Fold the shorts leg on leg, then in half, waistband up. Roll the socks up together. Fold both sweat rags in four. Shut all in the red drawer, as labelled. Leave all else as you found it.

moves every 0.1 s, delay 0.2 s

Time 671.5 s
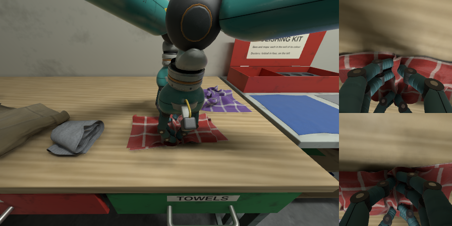C534 R506558309494598517401496489000t500492646i512508646m488506648e581488285 L503560330498598483599503510002t500510645i512489646m488492648e455478289 E500533

R501503499
L499503501
hold
R501504498
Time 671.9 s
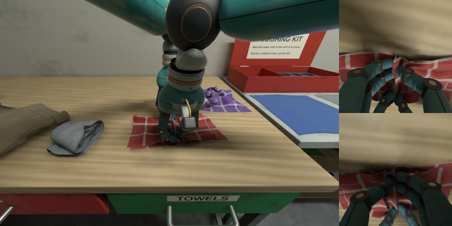C534 R506558309495598517401496489000t500492646i512508646m488506648e581488285 L503560329498598483599503510000t500507644i512490645m488493647e455478289 E500533

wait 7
R501499499 L500498501
R501494499 L500493501
R501488499 L499486502
R500482499 L499480501
R499480499 L499478501
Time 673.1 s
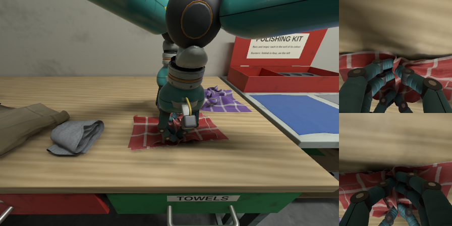C534 R506557310495598517401497489000t500492646i512507646m488506648e581487285 L503559329498598482599503510000t500506644i512490645m488494647e455477289 E500533

R500480499 L500479501
R500481499 L500480501
R500480499 L499479502
R500480499 L499479502
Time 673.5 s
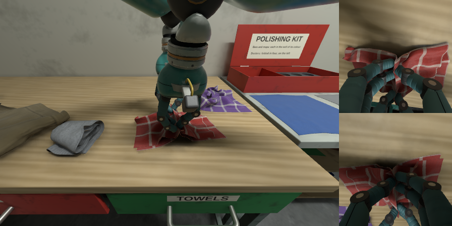C534 R506548310495598517401497489000t500492646i512507646m488506648e582482286 L503549329498598483599503509000t500506644i512490645m488495647e452470289 E500533

R500480499 L499479501
R500480499 L500478501
R500480499 L500479501
R501480499 L500479501
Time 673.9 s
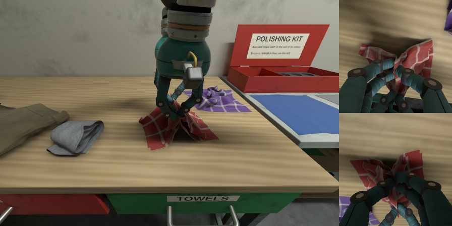C534 R506540310495598517401497489000t500492646i512507646m488506648e582478286 L503541329498598483599503509000t500506644i512490645m488495647e451466289 E500533

R501480499 L499479501
R500480499 L499479501
R500480499 L500478502
R500480499 L500479502
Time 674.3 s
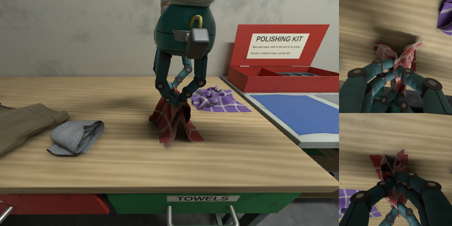C534 R506531310495598517401497489000t500492646i512507646m488506648e582473287 L503533329498598483599503510000t500506644i512490645m488495647e450461289 E500533

R500481499 L499479501
R500485499 L499483501
R500489499e500490500 L500487501
R500494499500500500500
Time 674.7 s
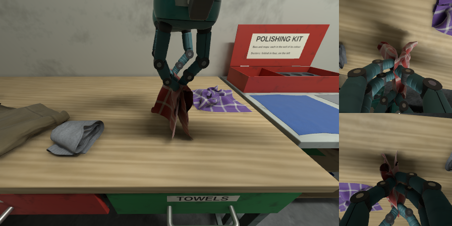C534 R506522310495598517401497489000t500492646i512507646m488506648e582469287 L503524329498598483599503509000t500506644i512490645m488495647e450456288 E500533

hold
hold
hold
hold
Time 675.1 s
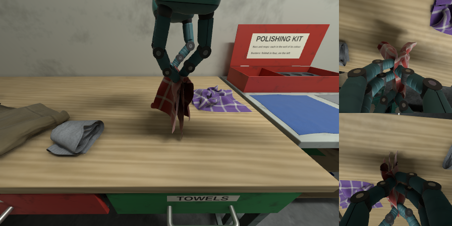C534 R506519309495598517401497489000t500492646i512507646m488506648e582466287 L503521329498598482599503509000t500506644i512490645m488495647e450455288 E500533

hold
hold
hold
hold
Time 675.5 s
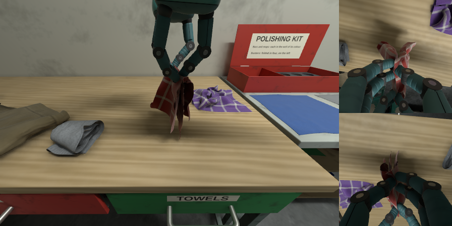C534 R506519309495598517401497489000t500492646i512507646m488506648e582466287 L503521329498598482599503509000t500506644i512490645m488495647e450455288 E500533

hold
hold
hold
hold
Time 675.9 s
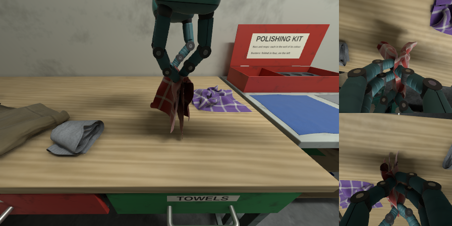C534 R506519309495598517401497489000t500492646i512507646m488506648e582466287 L503521329498598482599503509000t500506644i512490645m488495647e450455288 E500533

hold
hold
hold
hold
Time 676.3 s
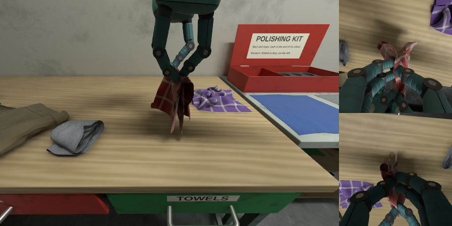C534 R506519310495598517401497489000t500492646i512507646m488506648e582466287 L503521329498598482599503509000t500506644i512490645m488495647e450455288 E500533

R500500499500500497500 L500499501500500497500
R501500499500500493500 L501499501501500493500
R502500500501500489500 L501499502501500489500
R502500499501500487500 L502499501502500486500
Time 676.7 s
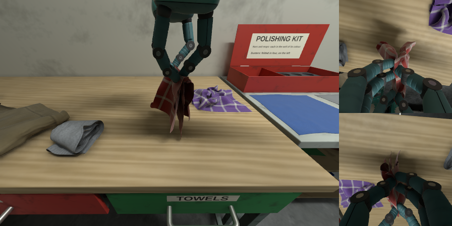C533 R505511309498598517401500489000t500492646i512507646m488506648e580458286 L503512329501598482600500509000t500506644i512490645m488495647e449447288 E500533

R503500499501500485500 L503499501502499485500
R503500499502500485500 L503499501502499485500
R503500499502500485500e474485501 L503499501501500485500
R503501499501500484500e473479500 L504499501501500485500
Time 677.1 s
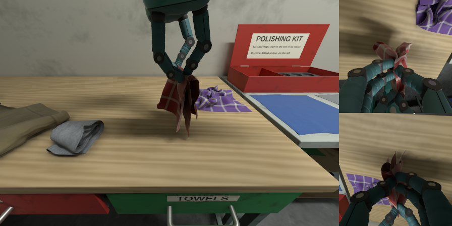C534 R508519310517597519402519489000t500492646i512507646m488506648e573462288 L505520329520597485598481510000t500506644i512491645m488495647e439456289 E500533

R503500499501500484500e472478498 L504500501502500484500
R503501499501500485500t500523487e473482497 L503501501502500485500
R502499500502500488500e477485496 L502498502502499488500
R502500499501500492500 L502499501501499491500
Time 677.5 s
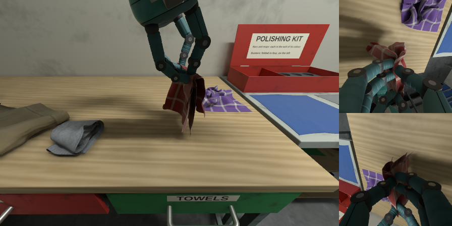C532 R510514310538590521409541489000t500493646i512507645m488506648e562450289 L507515329541590487591460509000t500506644i512491645m488495647e428455288 E500533

R502501499500500495500e491495499
R501501500500500498500 L500500502500500498500
R500500500
hold
